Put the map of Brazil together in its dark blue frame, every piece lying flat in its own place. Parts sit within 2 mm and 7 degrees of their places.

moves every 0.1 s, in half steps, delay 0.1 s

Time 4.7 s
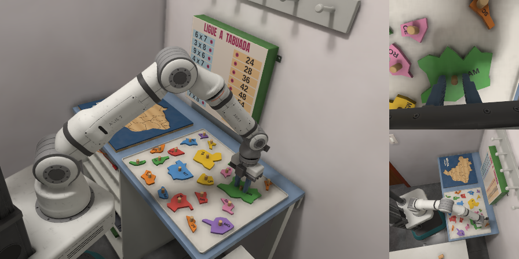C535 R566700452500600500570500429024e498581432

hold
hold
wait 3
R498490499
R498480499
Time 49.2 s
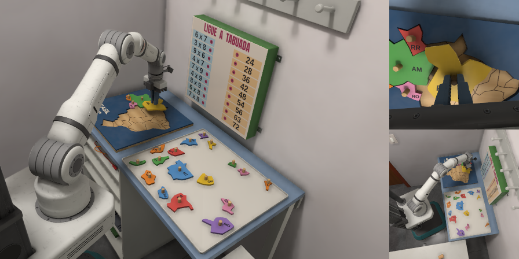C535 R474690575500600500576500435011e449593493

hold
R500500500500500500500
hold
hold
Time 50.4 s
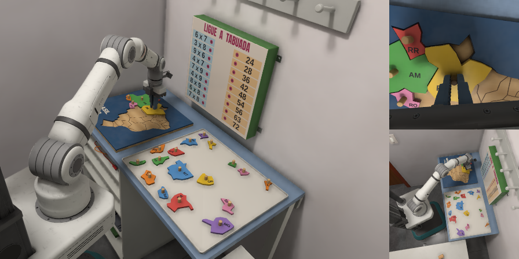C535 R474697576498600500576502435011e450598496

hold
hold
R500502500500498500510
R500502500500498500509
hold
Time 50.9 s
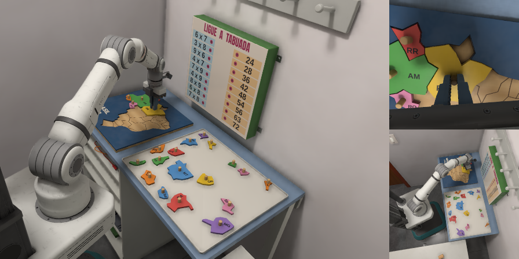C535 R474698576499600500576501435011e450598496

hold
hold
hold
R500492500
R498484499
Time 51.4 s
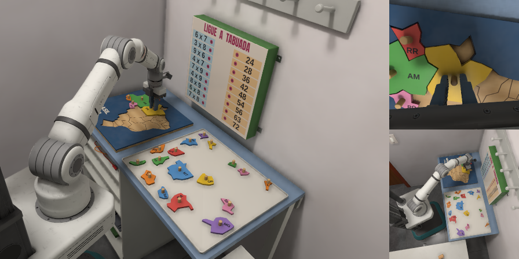C535 R474698576499600500577501436020e450598496

R501472498
R505466496500502500500
R521460486
R538462473501504498511
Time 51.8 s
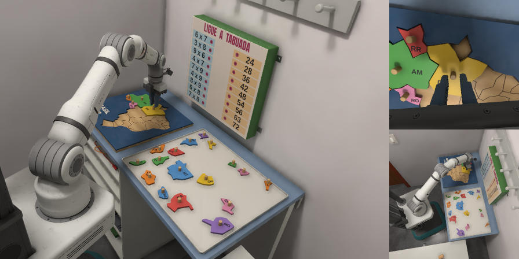C535 R474692576499600500576501435020e450596495

R562470457504506497500
R580478441504508497500
R593488434505510496500
R596496432503510495500
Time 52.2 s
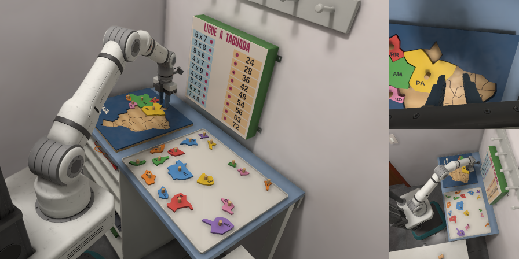C535 R489686566500600503573502432031e455588488

R596500432503508495500
R597500430503508495500
R597502430503510495500
R596506432503510495500
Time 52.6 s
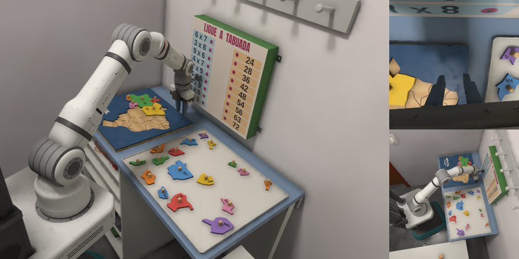C535 R510686551504600505568501427031e464583480

R594514433503510495500
R589518437503508495500
R572520448502506496500
R551518462502506496500
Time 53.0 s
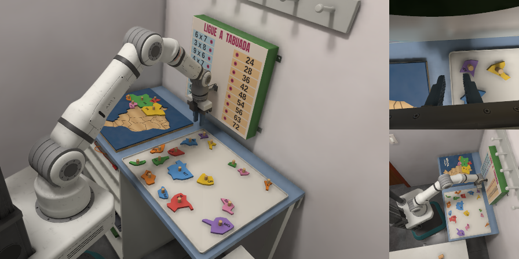C535 R530689537508599508563501423031e473582472

R527514480
R511508492
R503504499
hold
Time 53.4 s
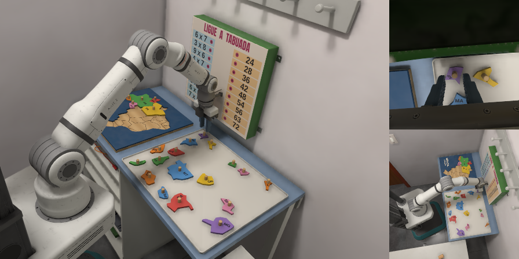C535 R535692533509599508562501421031e477584471

hold
R500512500
R500524500
R500532500
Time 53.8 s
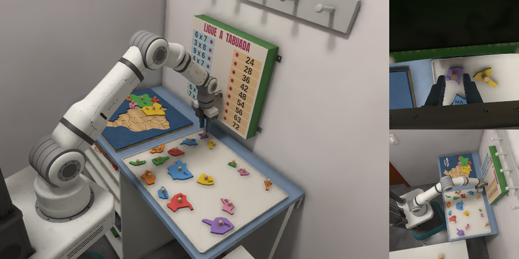C535 R535694533509599508562500421031e477584471

R498532499500500500470
R498522499
R500510500
R500502500
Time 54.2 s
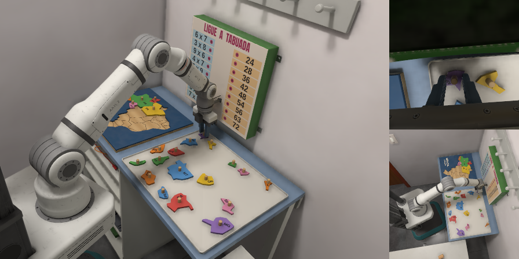C535 R535700533509599508562500421024e479587472

hold
hold
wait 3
R500492500
R500480500
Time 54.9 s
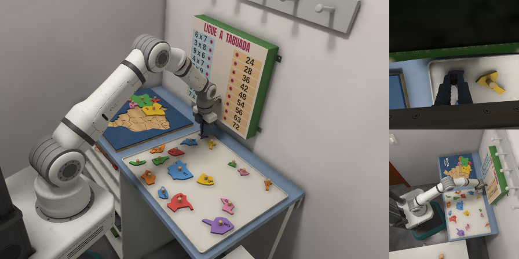C535 R535700533509599508562500421010e479587473

R497466501
R495454502500504500500
R484450509500518500500
R471452516500534500500
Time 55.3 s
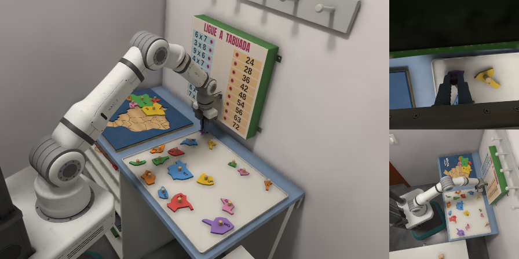C535 R535693534510599508561500421010e477584471

R451462528500554500500
R437474536500572500500
R428486545500582500500
R426496548500586500500
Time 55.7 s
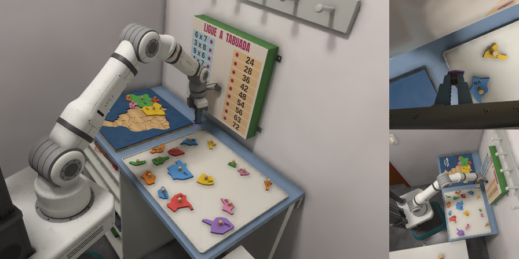C535 R525685539512599504527500404010e470580473

R426500553500588500500
R430500557500588500500
R431500563500588500500
R436502567502588501500
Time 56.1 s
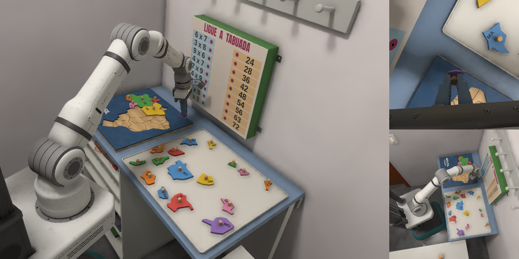C535 R509684550512599495464500407010e462583481

R437504573502588501500
R440508577500586500500
R442512580500584500500
R448516579501580498500
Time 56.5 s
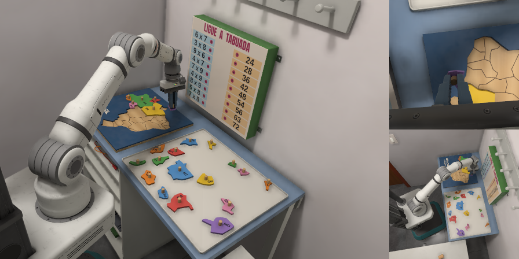C535 R495685566506599489415499447010e458595492

R457518566503566499500
R470518547502548501500
R484514525502528501500
R494510511
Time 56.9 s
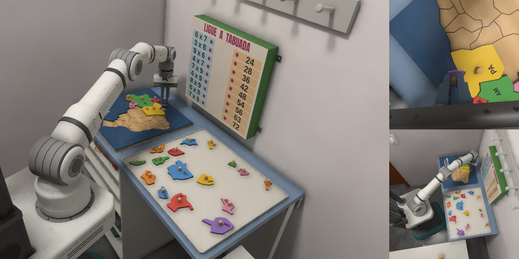C535 R486689580500599488400499493010e455612501

hold
R500500500500500500500
hold
hold
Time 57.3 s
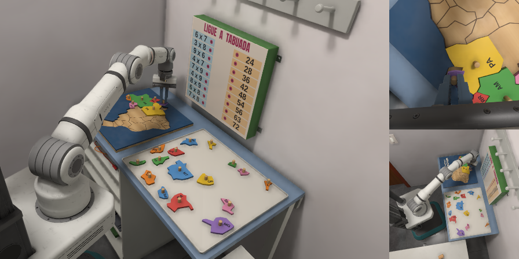C535 R485690581500599488400499498010e455614502

R500506500
R500514500500502500500
R500522500
R500526500
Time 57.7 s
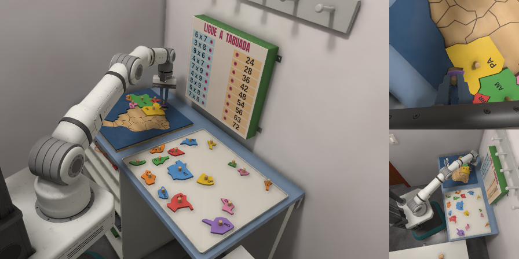C535 R485692581499599488400499499010e455615502

R500524500
R500518500
R500512500
R500508500
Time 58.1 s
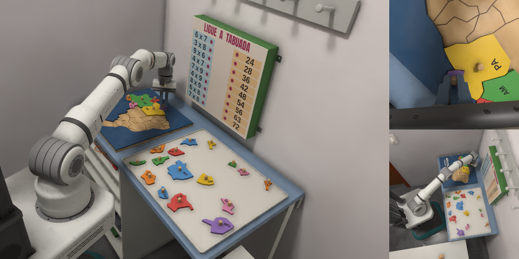C535 R485697581499599488400499499010e456618503

R500504500
hold
hold
R498500499500500500510
R498500499500500500509
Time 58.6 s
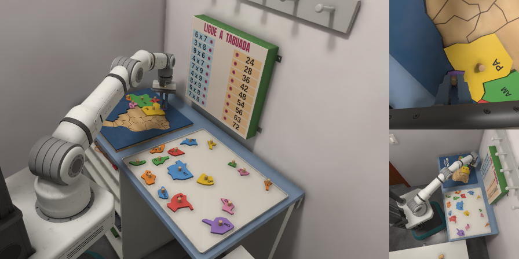C535 R485698581499599488400499499010e456618503

hold
hold
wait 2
R501492498
R501484498
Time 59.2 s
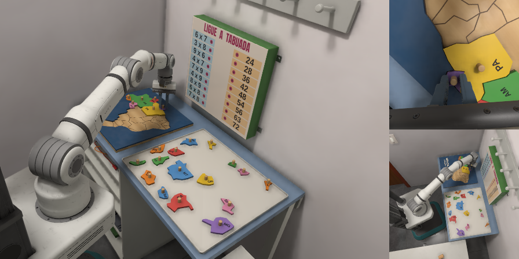C535 R485698581499599488400499499019e456618503

R501474498
R501466494500496500500
R507460474500490500500
R512460449503482499511
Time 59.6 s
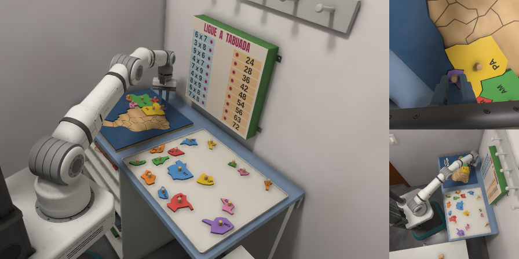C535 R485693581500599488400499498019e455615502

R518468417503470499500
R524478390504460502500
R527488376504456502500
R528496369504454502500
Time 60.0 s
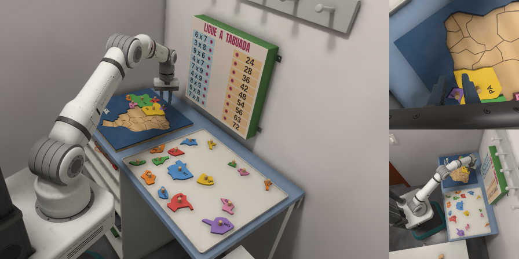C535 R489687565502600490403500477030e456592491

R526500368502454501500
R526500368502454501500
R526500368501452503500
R526500368501452503500
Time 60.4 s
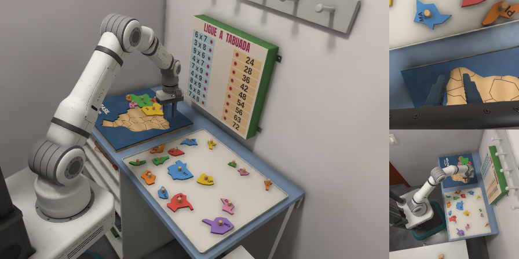C535 R495686537504600495416501446030e457573473

R528500369503454504500
R528500369503454504500
R527502371501452503500
R524506372500452504500
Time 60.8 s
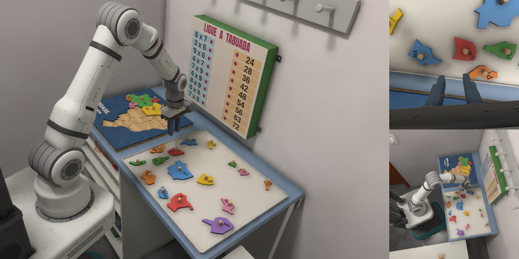C535 R502686509503600499439501420030e459562457

R525514375500454504500
R525518379500456504500
R519520403499464502500
R515520431499474502500
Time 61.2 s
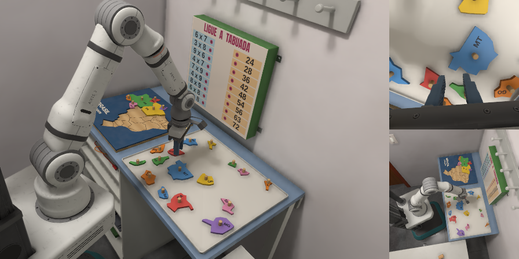C535 R507689482501600501470501405030e462558444

R508516464499486502500
R504512484
R500504496498498499500
R500502500
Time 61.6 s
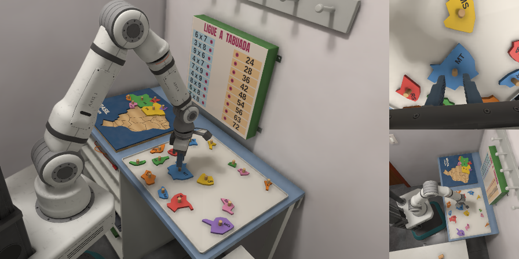C535 R509692472499600501482501402030e465558440

hold
hold
R499510502
R499524502
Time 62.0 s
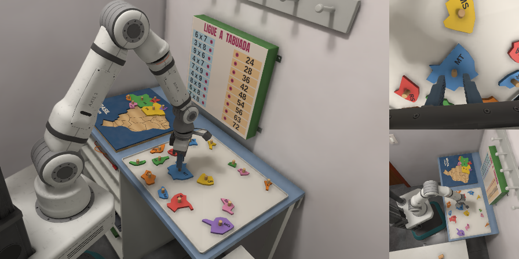C535 R509693472500600500482500402030e465558441

R500532500
R500532500500500500470
R500522500
R500512500
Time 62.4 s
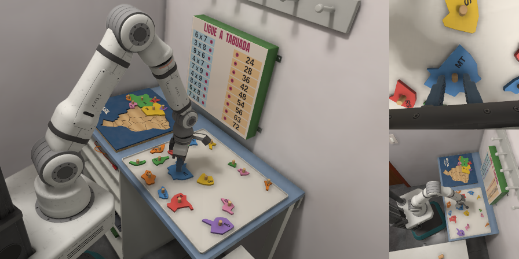C535 R509699472500600500482500402030e469561444

hold
hold
hold
hold
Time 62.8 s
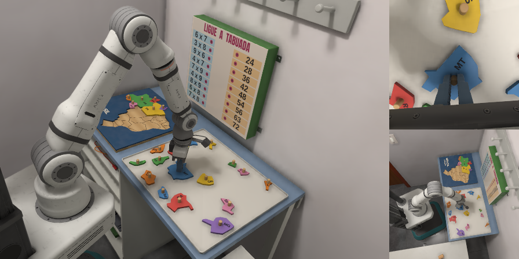C535 R509700472500600500482500402011e470562444

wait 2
R500490500
R500480500
R499466502
R496456507
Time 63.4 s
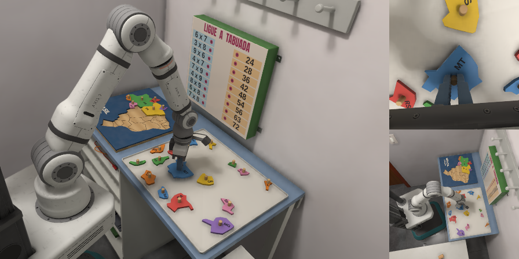C535 R509697472500600500482500402010e469561443

R487450525
R473452545
R458462573
R446474594
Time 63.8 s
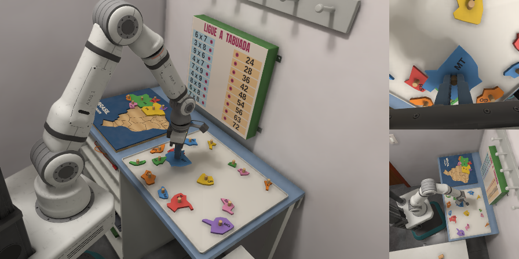C535 R505687479500600500482500402010e461557441

R439488608
R436496613
R434500617
R434502617
